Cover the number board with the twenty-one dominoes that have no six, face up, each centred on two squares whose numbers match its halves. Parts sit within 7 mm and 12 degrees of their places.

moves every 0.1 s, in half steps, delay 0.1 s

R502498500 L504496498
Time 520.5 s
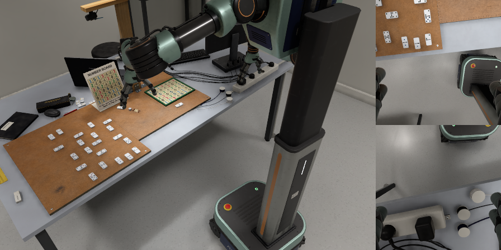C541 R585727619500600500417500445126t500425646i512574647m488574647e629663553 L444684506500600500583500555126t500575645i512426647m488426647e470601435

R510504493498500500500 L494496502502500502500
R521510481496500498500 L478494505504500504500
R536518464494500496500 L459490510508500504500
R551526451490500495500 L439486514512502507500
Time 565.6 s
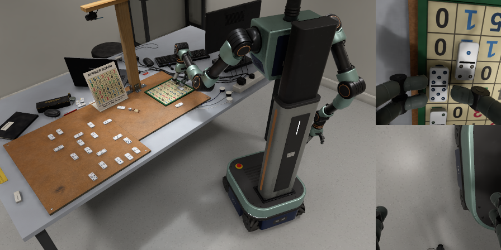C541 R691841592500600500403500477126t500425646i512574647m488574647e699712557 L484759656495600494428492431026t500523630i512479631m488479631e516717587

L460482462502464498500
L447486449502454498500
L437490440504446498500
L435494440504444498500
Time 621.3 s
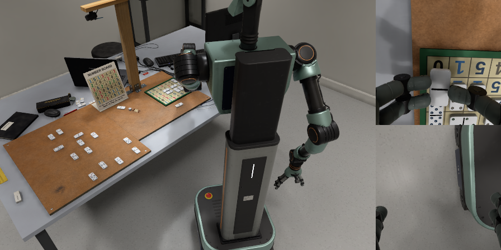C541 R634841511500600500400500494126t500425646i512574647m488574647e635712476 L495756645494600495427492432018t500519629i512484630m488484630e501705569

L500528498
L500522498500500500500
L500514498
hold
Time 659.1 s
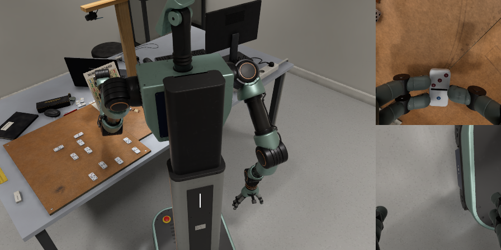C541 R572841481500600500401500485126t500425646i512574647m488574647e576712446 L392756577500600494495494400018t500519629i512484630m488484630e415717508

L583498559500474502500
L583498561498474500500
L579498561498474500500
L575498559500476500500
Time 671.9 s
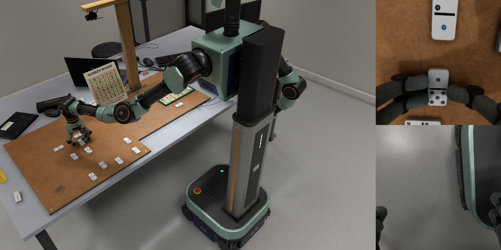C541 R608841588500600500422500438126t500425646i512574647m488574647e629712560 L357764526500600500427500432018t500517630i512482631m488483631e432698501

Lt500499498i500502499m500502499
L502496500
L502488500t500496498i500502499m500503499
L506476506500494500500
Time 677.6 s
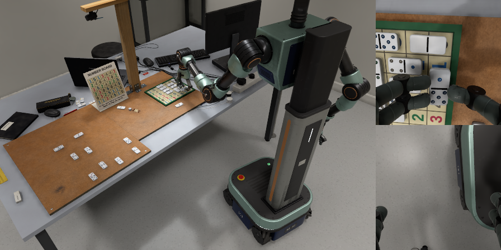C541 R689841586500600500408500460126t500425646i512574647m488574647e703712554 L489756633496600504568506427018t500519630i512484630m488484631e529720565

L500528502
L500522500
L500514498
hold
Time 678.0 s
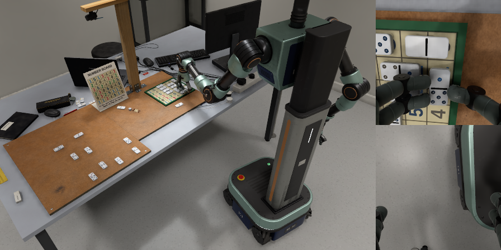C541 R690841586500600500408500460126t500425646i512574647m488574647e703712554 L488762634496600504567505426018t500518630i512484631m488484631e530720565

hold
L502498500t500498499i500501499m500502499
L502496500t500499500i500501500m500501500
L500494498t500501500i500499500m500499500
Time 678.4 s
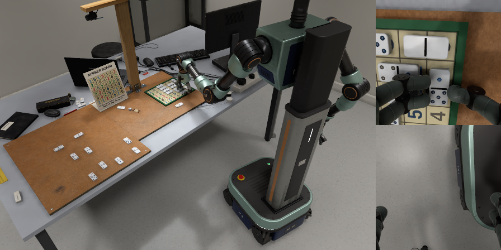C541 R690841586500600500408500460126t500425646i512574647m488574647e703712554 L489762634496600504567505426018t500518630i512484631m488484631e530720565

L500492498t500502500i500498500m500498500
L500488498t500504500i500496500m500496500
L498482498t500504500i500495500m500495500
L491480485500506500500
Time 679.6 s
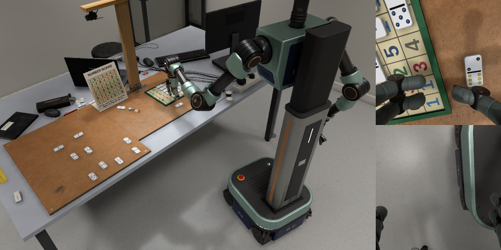C541 R689841586500600500408500460126t500425646i512574647m488574647e703712554 L471756607498600504535504406028t500523630i512478631m488478631e510714536

L443498414500536500500
L443498412498536500500
L443498414498536500500
L445498417498536500500
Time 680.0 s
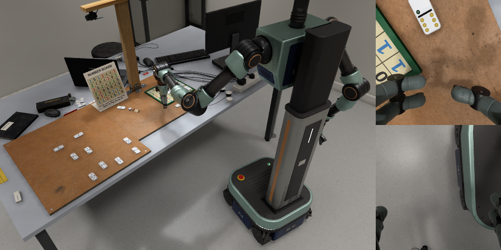C541 R689841586500600500408500460126t500425646i512574647m488574647e703712554 L458756588500600503508503400028t500523630i512478631m488478631e501701518

L443498414498536500500
L445496417500534500500
L443496412500536500500
L443498414498536502500
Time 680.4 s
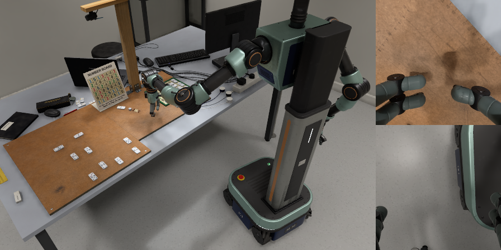C541 R689841586500600500408500460126t500425646i512574647m488574647e703712554 L446756570501600503481503402028t500523630i512478631m488478631e495686506

L443498414498536502500
L445498417498536500500
L443496414498538500500
L445496417498536502500
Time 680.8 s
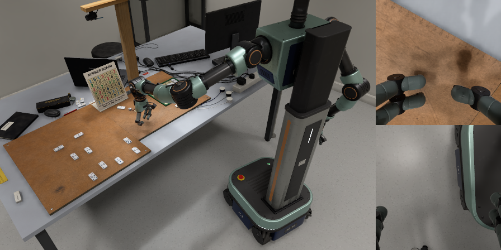C541 R689841586500600500408500460126t500425646i512574647m488574647e703712554 L433756551501600501455502411028t500523630i512478631m488478631e492676503

L447498417498536502500
L449498421498534502500
L454498429498530502500
L465498448498524502500
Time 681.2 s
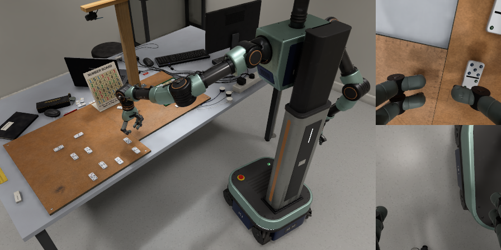C541 R689841586500600500408500460126t500425646i512574647m488574647e703712554 L421756533501600501434501425028t500523630i512478631m488478631e492677505

L478498465498516502500
L491498483498508502500
L498498496
L502498500500500500500
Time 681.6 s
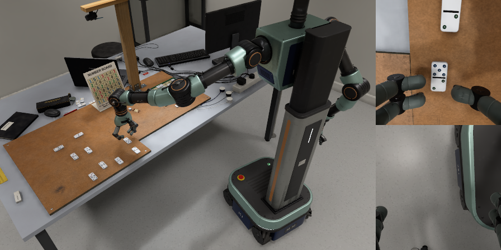C541 R689841586500600500408500460126t500425646i512574647m488574647e703712554 L417756527500600500427500432028t500523630i512478631m488478631e491678507

hold
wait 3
L502496502
L502496504
hold
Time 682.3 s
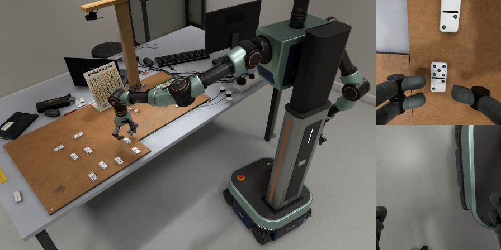C541 R689841586500600500408500460126t500425646i512574647m488574647e703712554 L417756527500600500427500432028t500523630i512478631m488478631e491678507

hold
hold
L502518500
L502538498
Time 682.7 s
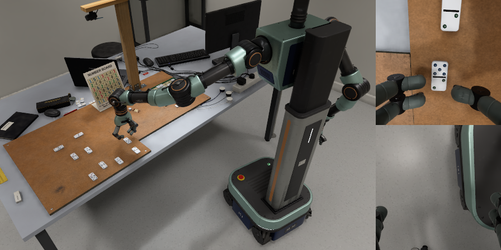C541 R689841586500600500408500460126t500425646i512574647m488574647e703712554 L417757527500600500427500432028t500523630i512478631m488478631e491680508

L502538498
L502526500
L502512500
hold
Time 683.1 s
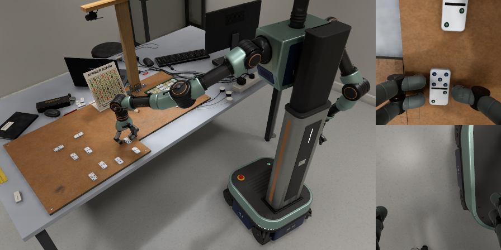C541 R689841586500600500408500460126t500425646i512574647m488574647e703712554 L417764527500600500427500432028t500523630i512478631m488478631e492684512

hold
hold
Lt500493499i500506499m500505499
hold
Li500506500m500505500
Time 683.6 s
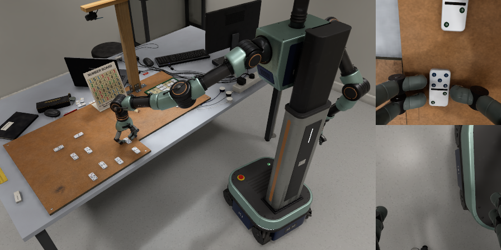C541 R689841586500600500408500460126t500425646i512574647m488574647e703712554 L417764527500600500427500432019t500518629i512482631m488481630e492684512

Li500505500m500505500
Lt500502500i500501500m500501500
Lt500500498i500502498
Lt500498498m500501498
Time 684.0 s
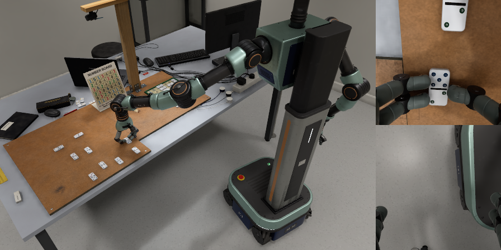C541 R689841586500600500408500460126t500425646i512574647m488574647e703712554 L417764527500600500427500432018t500519629i512484631m488484631e492684512

Lt500497499i500503499m500503499
L502492502
L502486500
L506478508500496500500
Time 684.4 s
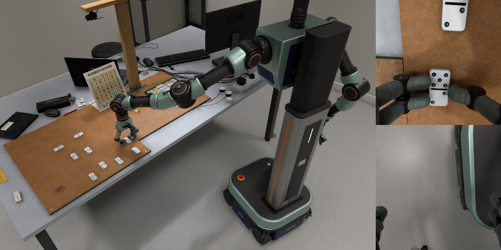C541 R689841586500600500408500460126t500425646i512574647m488574647e703712554 L417763527500600500427500432018t500519630i512484631m488484631e492683511

L513470525500490500500t500496498i500503499
L525468548500480500500
L540472568502470500500
L549480583502464498500
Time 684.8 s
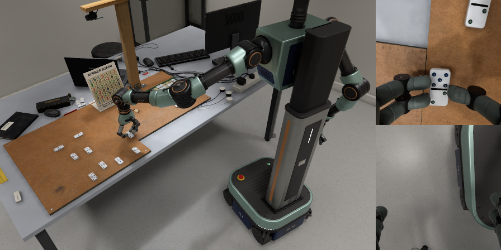C541 R689841586500600500408500460126t500425646i512574647m488574647e703712554 L422757536500600500437500422018t500519630i512484631m488484631e492678505

L553488593502458498500
L554494601504454498500
L554496599504456498500
L554496599502456498500
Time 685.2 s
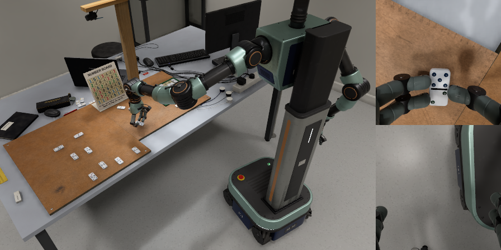C541 R689841586500600500408500460126t500425646i512574647m488574647e703712554 L433756557501600502465502406018t500519630i512484631m488484631e493683507

L554498597502456498500
L554498597504456500500
L554498597504456500500
L556498601504456500500
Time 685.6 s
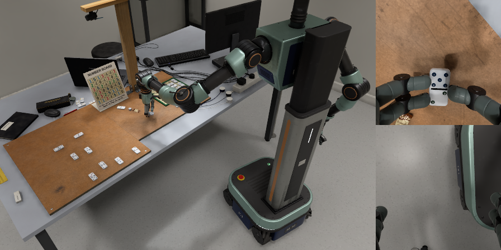C541 R689841586500600500408500460126t500425646i512574647m488574647e703712554 L445756579500600504498504400018t500519630i512484631m488484631e497696517

L554498599502456500500
L554498597502456500500
L556498599502456500500
L554498595502456500500
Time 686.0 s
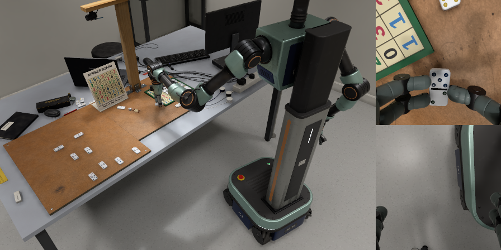C541 R689841586500600500408500460126t500425646i512574647m488574647e703712554 L456756600498600505530506405018t500519630i512484631m488484631e504708534

L556498599502456502500
L552498595502458502500
L549498587502460502500
L542498573502468502500
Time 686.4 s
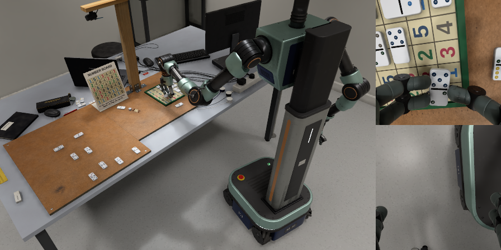C541 R689841586500600500408500460126t500425646i512574647m488574647e703712554 L467756621496600506559507419018t500519630i512484631m488484631e514714554

L531498552502478500500
L518498529502486500500
L507498510
hold
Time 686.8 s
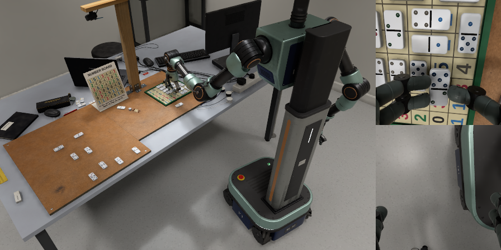C541 R689841586500600500408500460126t500425646i512574647m488574647e703712554 L472756629495600506568508427018t500519630i512484631m488484631e518714561

hold
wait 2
L500498496
L500500496
hold
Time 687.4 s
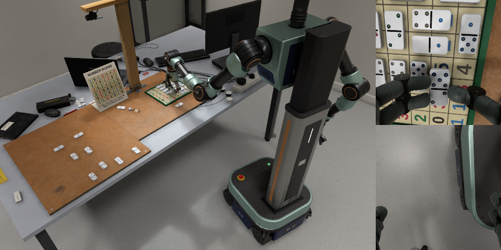C541 R689841586500600500408500460126t500425646i512574647m488574647e703712554 L471756629495600506568508427018t500519630i512484631m488484631e518715561

hold
hold
L502510500
L502522500
L502526498
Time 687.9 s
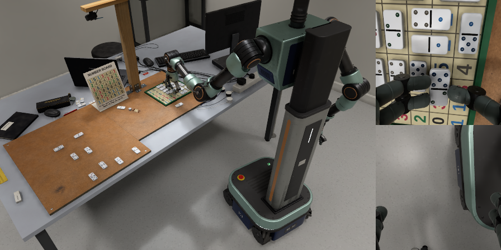C541 R689841586500600500408500460126t500425646i512574647m488574647e703712554 L471758629495600506568508427018t500519630i512484631m488484631e518715561

L502522498
L502514498
hold
hold
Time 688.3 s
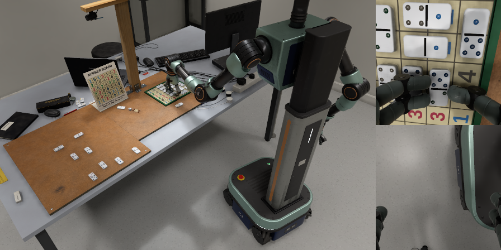C541 R689841586500600500408500460126t500425646i512574647m488574647e703712554 L472762629495600506568508427018t500519629i512484631m488484631e519716561

L500498500t500497499i500502499
L500496500t500499500i500501500m500501500
Lt500501500i500499500m500499500
L502492498t500503500i500497500m500497500
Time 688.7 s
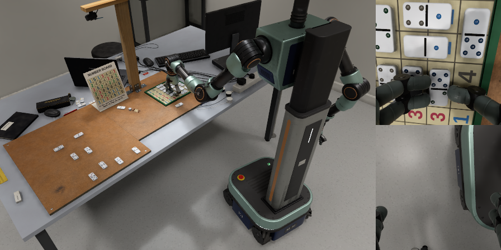C541 R689841586500600500408500460126t500425646i512574647m488574647e703712554 L471762629495600506568508427018t500519630i512484631m488484631e519716561

L502486498t500504500i500496500m500496500
L500482496500498500500i500495500m500495500
L493480486498490500500
L484480469498482500500
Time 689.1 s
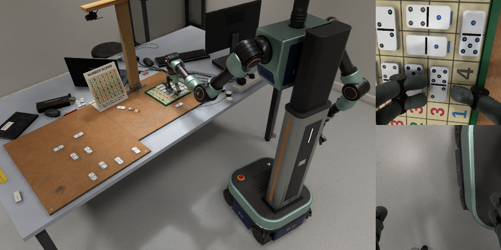C541 R689841586500600500408500460126t500425646i512574647m488574647e703712554 L471759628495600505570508429026t500522630i512479631m488479631e518715560

L473482446500470498500
L464488428500458498500
L459490415498450498500
L457494411498448496500
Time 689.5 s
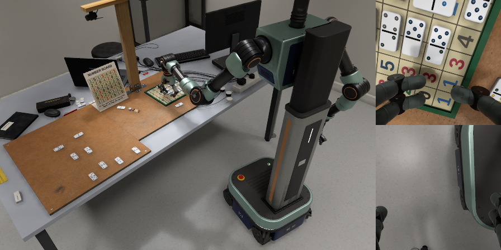C541 R689841586500600500408500460126t500425646i512574647m488574647e703712554 L464756613494600503588506452027t500523630i512478631m488478631e511713548

L455496411498448496500
L455496411498446498500
L455498411500446498500
L455498409500448496500
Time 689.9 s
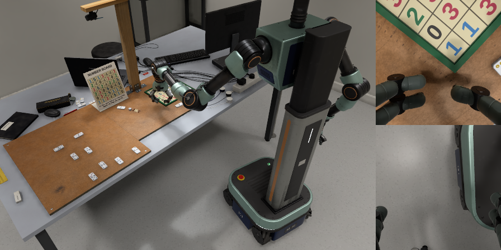C541 R689841586500600500408500460126t500425646i512574647m488574647e703712554 L454756594496600500599504490027t500523630i512478631m488478631e503707530

L455498407500446496500
L455498411500446496500
L459498417500450498500
L464496426500456498500
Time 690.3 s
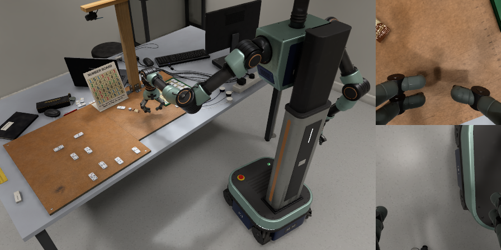C541 R689841586500600500408500460126t500425646i512574647m488574647e703712554 L444756574499600499595501530027t500523630i512478631m488478631e497695515

L473496442500466498500
L480498461502476500500
L491498481
L498498496500498500500
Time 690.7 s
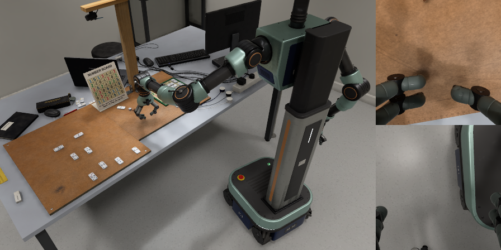C541 R689841586500600500408500460126t500425646i512574647m488574647e703712554 L439756565500600500588500547027t500523630i512478631m488478631e495688509

L502498502
hold
hold
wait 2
L504498502
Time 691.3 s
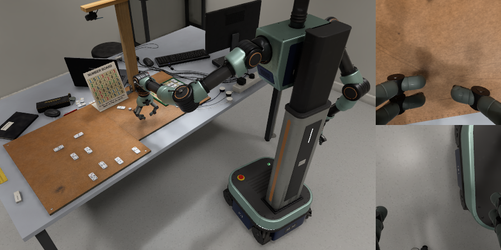C541 R689841586500600500408500460126t500425646i512574647m488574647e703712554 L439756565500600500588500547027t500523630i512478631m488478631e495688509

hold
hold
hold
B500504503
B498515513
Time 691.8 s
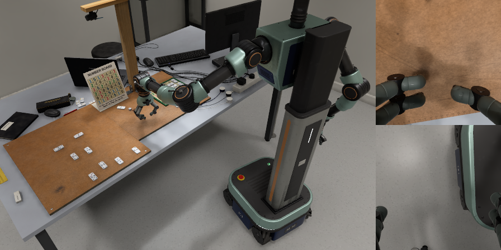C541 R689841586500600500408500460126t500425646i512574647m488574647e702712554 L439756566500600500588500547027t500523630i512478631m488478631e494688509

B496530527
L494502494 B493543540
B492552548
B491556551
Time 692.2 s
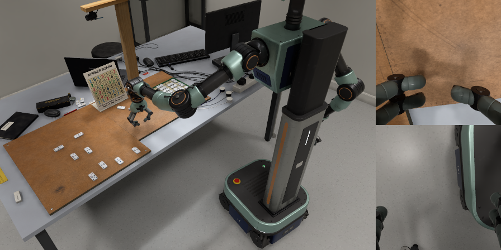C541 R674841584499600500412499452126t500425646i512574647m488574647e688712552 L428756540500600500584500555027t500523630i512478631m488478631e486688484

B491553549
B492548545
B495535533
B497521520
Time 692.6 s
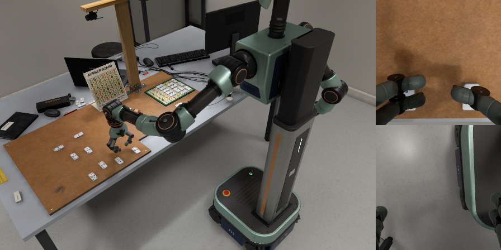C541 R651841576500600500420500440126t500425646i512574647m488574647e671712548 L413756498500600500575499566027t500523630i512478631m488478631e479688454

hold
hold
hold
hold
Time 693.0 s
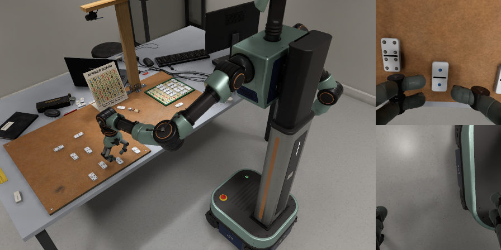C541 R648841575500600500422500438126t500425646i512574647m488574647e669712547 L412755492500600500574500568027t500523630i512478631m488478631e479688451

hold
hold
hold
hold
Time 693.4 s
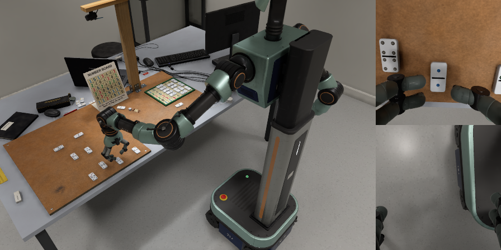C541 R648841575500600500421500438126t500425646i512574647m488574647e669712547 L411756492500600500574500568027t500523630i512478631m488478631e479688451

L504518500
L502538498
L500538498
L500526500
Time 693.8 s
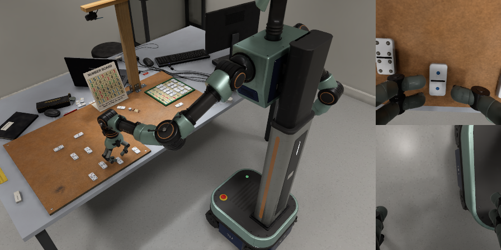C541 R648841575500600500421500438126t500425646i512574647m488574647e669712547 L412761491500600500574500568027t500523630i512478631m488478631e480692454

L502512502
L502502502
hold
hold
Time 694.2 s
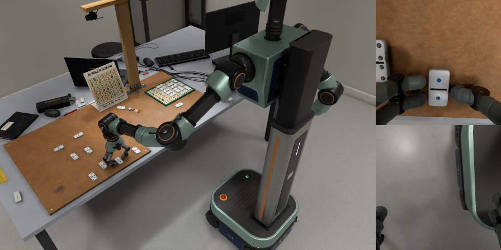C541 R648841575500600500421500438126t500425646i512574647m488574647e669712547 L412764492500600500574500568027t500523630i512478631m488478631e481694454

L502498500t500493500i500506500m500506500
hold
Li500506500m500506500
Lt500502499i500501499m500503499
Lt500500498i500502498
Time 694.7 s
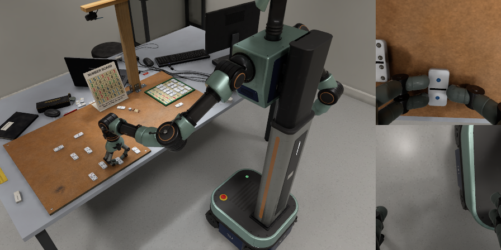C541 R648841575500600500421500438126t500425646i512574647m488574647e669712547 L412764491500600500574500568018t500518630i512483631m488483631e481693454

Lt500498497i500502498
L502494500i500502499
L502486500t500497499i500503499
L505478510500502500500m500502499
